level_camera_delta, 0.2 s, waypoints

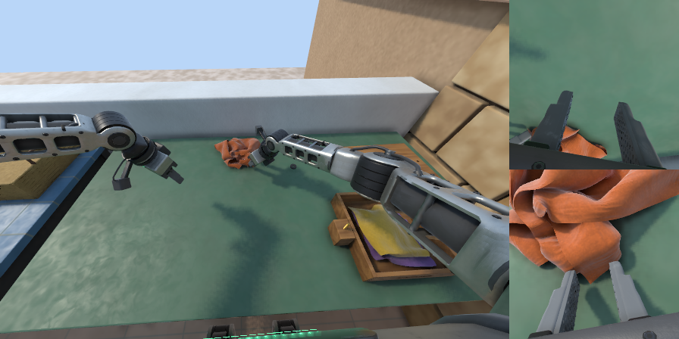R 1 517 511, -35 85 40, 75 0 66, 32. L -250 400 332, 13 96 24, -87 0 49, 44. Base. Head -4 48. Camera 548, 0 74 67, 100 0 0

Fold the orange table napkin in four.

R498512503500500500500 L500500500 B500500500 E501500
